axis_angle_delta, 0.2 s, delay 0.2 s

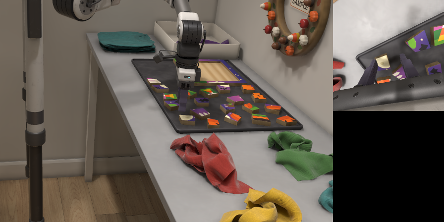R 547 -183 58, 1 0 -100, 22 98 0, 54. Base. Camera 53 -1532 663, 29 87 -41, 96 -27 11

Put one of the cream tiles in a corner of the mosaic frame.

position: 0.9 -1.5 -0.6; rotation: -0.11 0.00 -0.99 0.5
base: 0.0 0.0 0.0
